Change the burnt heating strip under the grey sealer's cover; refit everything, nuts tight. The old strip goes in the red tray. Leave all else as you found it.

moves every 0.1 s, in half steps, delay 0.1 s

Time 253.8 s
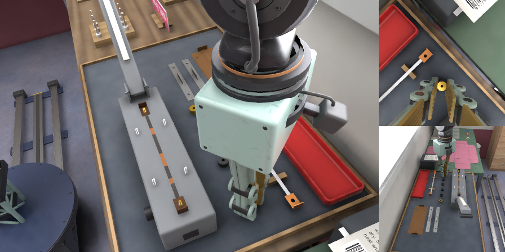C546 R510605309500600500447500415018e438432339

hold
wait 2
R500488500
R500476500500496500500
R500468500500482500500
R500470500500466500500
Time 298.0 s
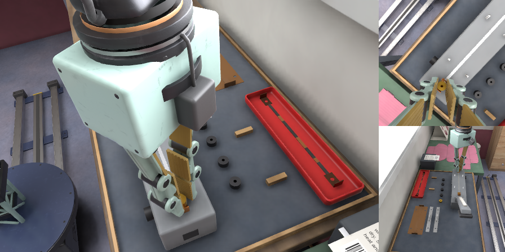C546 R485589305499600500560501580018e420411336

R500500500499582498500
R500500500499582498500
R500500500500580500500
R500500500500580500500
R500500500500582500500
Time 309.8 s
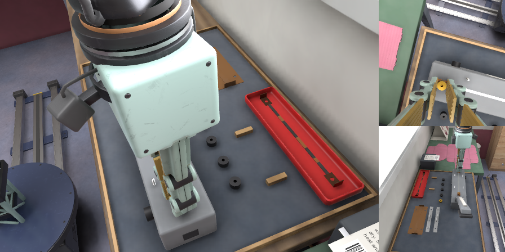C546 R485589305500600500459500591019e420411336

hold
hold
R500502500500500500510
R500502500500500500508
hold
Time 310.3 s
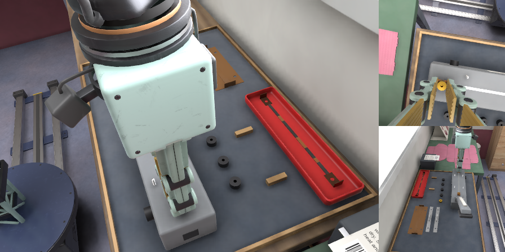C546 R485589305500600500464500593019e420411336

hold
hold
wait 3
R500488500
R500476500500496500500
R501468502500488500500
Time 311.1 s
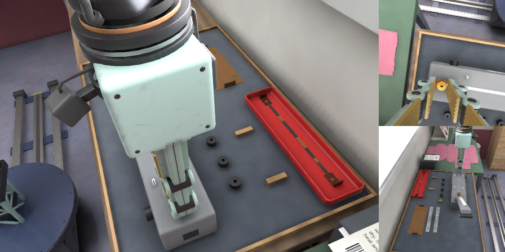C546 R485589305500600500464500593027e420411336

R503472505500478500507
R503482524501464502500
R502492546501452502500
R505500570500438500500
R504500584500428500500
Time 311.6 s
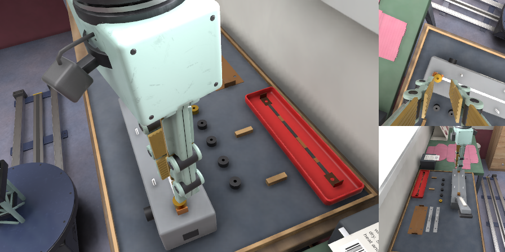C546 R485583310500600500442500581034e418407340

R507500592500422500500
R507500592501420502500
R504498591503420501500
R505500593503420501500
R505500593503420501500
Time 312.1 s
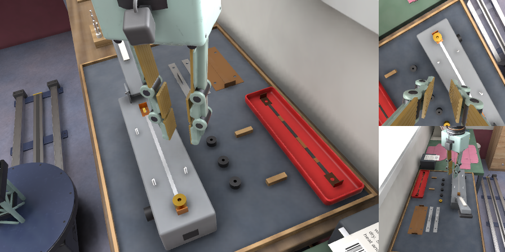C546 R487583333500600499403500523034e420404355

R507500592503420501500
R506500590504422502500
R506502590503422501500
R506510583503420501500
R505520570503422501500
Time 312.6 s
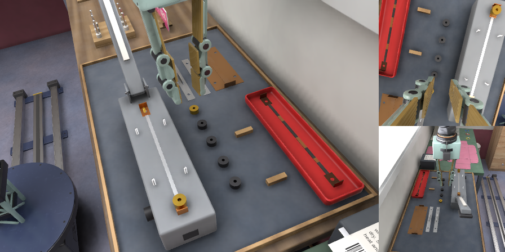C546 R488583357500600499413499452034e422402370

R504542545503424501500
R500560523503428501500
R499560505504442500500
R501548502504458500500
R500532500502478499500
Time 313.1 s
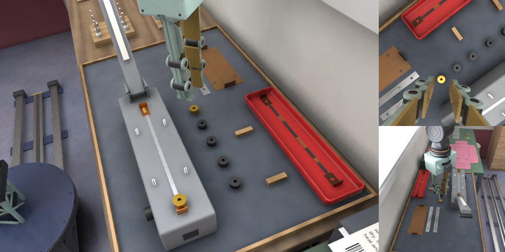C546 R489594368499600499461499408034e429409376

R500522500500492500500
R497510499500498500500
hold
hold
hold
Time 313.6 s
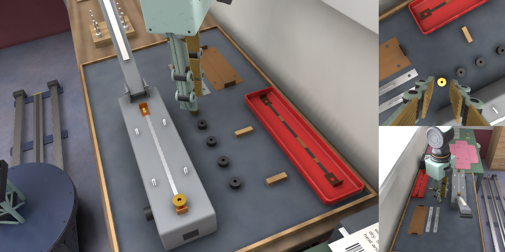C546 R489599368499600500472500404034e432412375

hold
R502514499
R502528499
R502532499
R500524500
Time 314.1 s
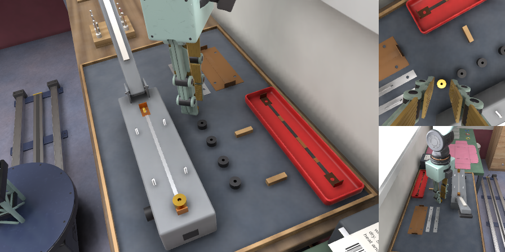C546 R489603368499600500471500404034e434414375

R500514500
hold
hold
R500500500501500497466
hold
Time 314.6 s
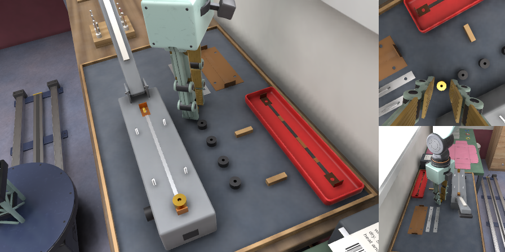C546 R489606368499600500471500404034e436416375

R500500500500500500500
hold
hold
hold
hold
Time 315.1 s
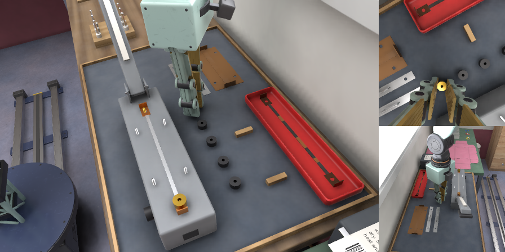C546 R489606368500600500471500404018e436416375

hold
R500490500500498500500
R500480500500492500500
R500472500500472500500
R500470500500452500500
R500464500501436502500
R500460500501428502500
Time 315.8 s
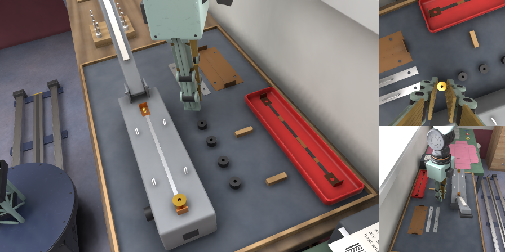C546 R489601368500600500491500400018e433413375

R500460500501426502500
R500460500500426500500
R499462498500426500500
R493468497500424500500
R490472495498424501500
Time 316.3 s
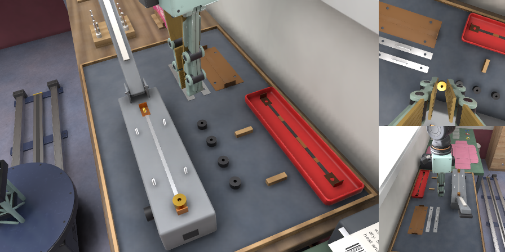C546 R489590368500600500555500417018e427406375

R486474492500426500500
R482482490500426500500
R480486486501424502500
R475490485501426502500
R469496484499426503500
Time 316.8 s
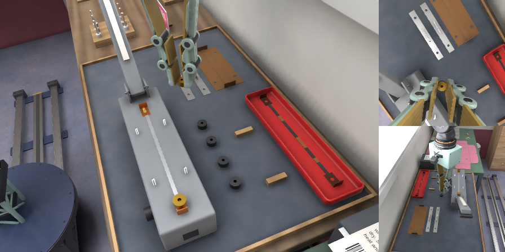C546 R485584366500600500596500472018e421401374

R466500483500426500500
R465502481500424500500
R464502480498424501500
R464502480499424503500
R464502480499426503500
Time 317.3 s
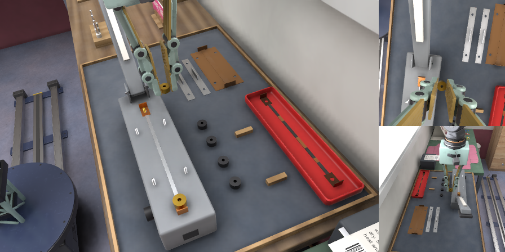C546 R476584361500600500592499540018e417397371

R466502479501426502500
R468502482500432500500
R472504484500442500500
R480508491498462501500
R492512495499482503500
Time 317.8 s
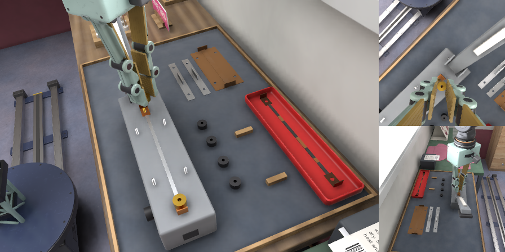C546 R468585356500600501550499587018e414395367

hold
hold
R500500500499500498500
R500500500
hold
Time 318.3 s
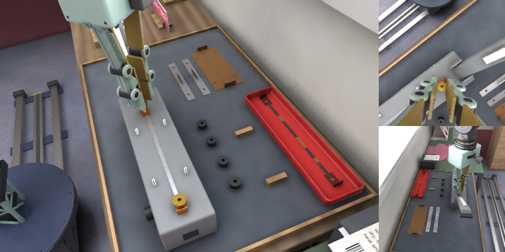C546 R467586355499600500543500590018e415396367

hold
hold
hold
R500504500
R500510500
R500512500
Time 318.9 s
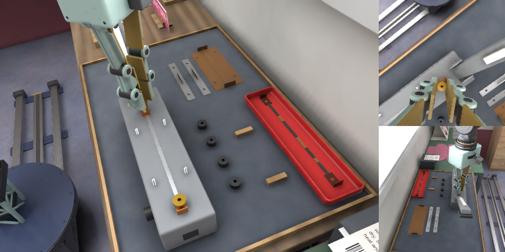C546 R467587355500600500543500590018e415396367

R500510500
R500510500
R500510500
hold
R500500500
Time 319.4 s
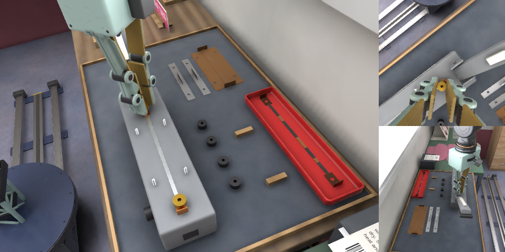C546 R467589355500600500543500590018e417398366

hold
hold
hold
hold
hold
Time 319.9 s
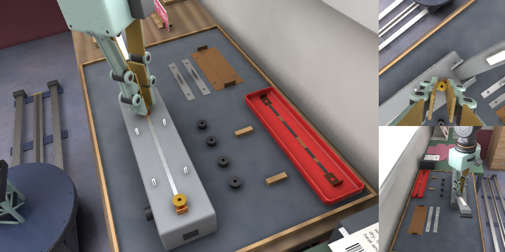C546 R467589355500600500543500590018e417398366

R500500500500534500500
R500500500500568500500
R500500500500582500500
R500500500498582501500
R500500500498584501500
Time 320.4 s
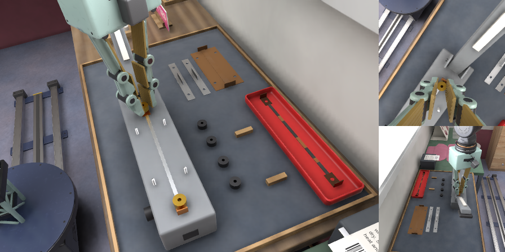C546 R467589355500600500574500567018e417398366

R500500500498584501500
R500500500497582499500
R500500500500580500500
R500500500500582500500
R500500500500584500500
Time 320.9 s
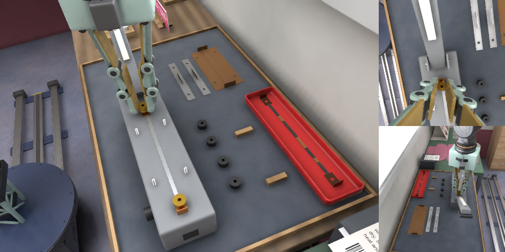C546 R467589355500600500600500498018e417398366

R500500500499584498500
R500500500499584498500
R500500500499582498500
R500502500498582501500
R500502500500584500500
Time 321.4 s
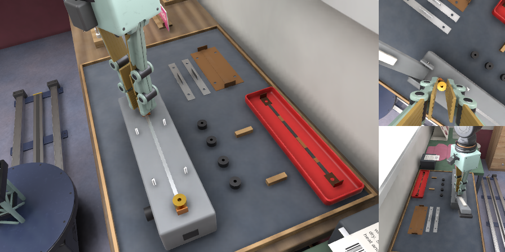C546 R467589355500600500570500429018e417398366

R500502500500586500500
R500502500497584499500
R500502500498582501500
R500502500500582500500
R500502500502582499500
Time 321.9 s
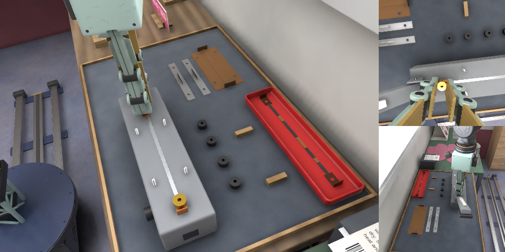C546 R467589355499600499501499400018e417398367

R500502500499582498500
R500502500499584498500
R500502500500584500500
R500502500500584500500
R500502500498584501500
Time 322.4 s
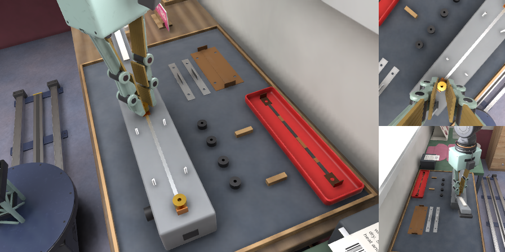C546 R467589355500600500432500427018e417398366

R500502500497582499500
R500502500500582500500
R500502500500584500500
R500502500500584500500
R500502500499584498500
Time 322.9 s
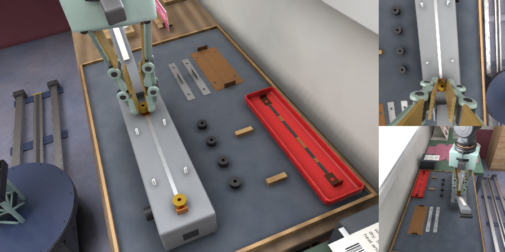C546 R467589355499600500400499495018e417398366

R500502500499584498500
R500502500499584498500
R500502500500584500500
R500502500499584498500
R500502500499584498500
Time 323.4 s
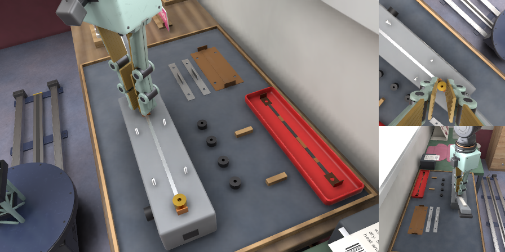C546 R467589355499600500425499566018e417398366

R500504500497584499500
R500504500500582500510
R500504500500556500500
hold
R500504500500504500500
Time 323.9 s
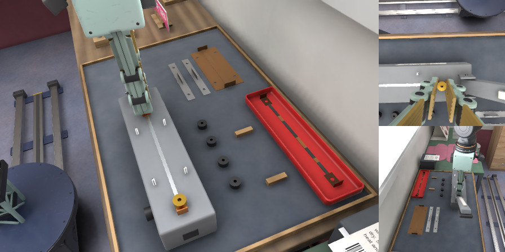C546 R467589355500600500485500599018e417398366

R500502500500498500500
R500502500500472500500
R500500500500440500500
R498500501500420500500
R498500501500416500500
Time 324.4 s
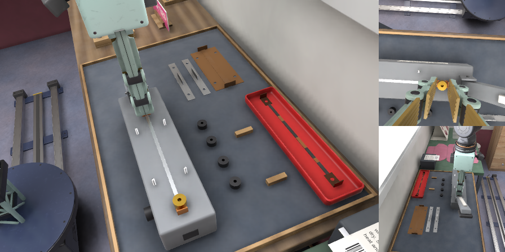C546 R467589355500600500467500595028e417398366

R500498500500418500500
R500496500500418500500
R500498500500418500500
R500498500500418500500
R500500500500418500500
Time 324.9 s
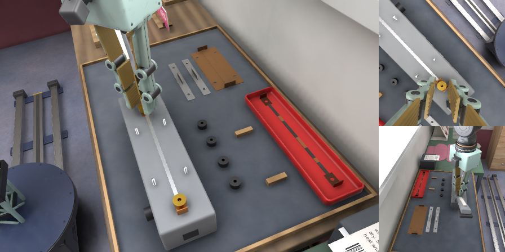C546 R467589356500600500411500546028e417398366

R500500500500418500500
R500500500500420500500
R500500500500420500500
R500500500500418500500
R500500500500418500500
